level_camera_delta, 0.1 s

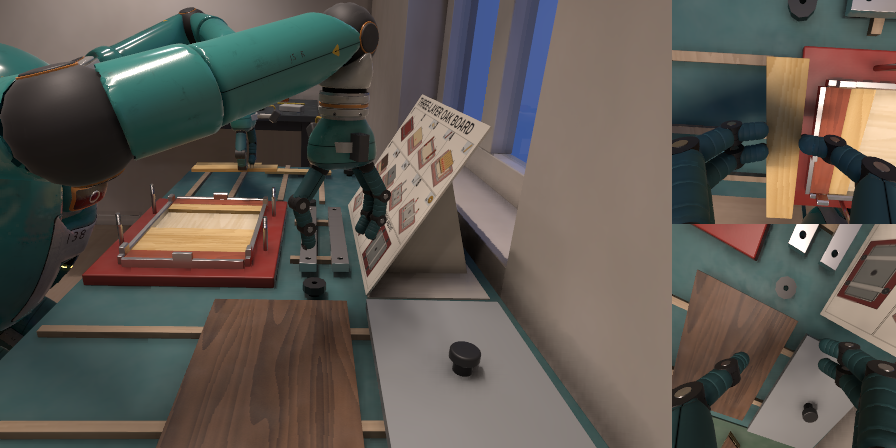R 13 226 553, 1 100 -2, 84 0 54, 71, tips 0 -45 145, 12 44 146, -12 44 147. L -194 267 1013, 2 100 3, 4 2 -100, 27, tips 0 22 129, 12 -22 130, -12 -22 130. Base. Camera 1178, 1 36 93, 100 -4 0

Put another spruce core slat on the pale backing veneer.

R500500500500500500499t500500500i500499500m500500500 L483509439499500500485t500495498i500503499m500504499 B500500500
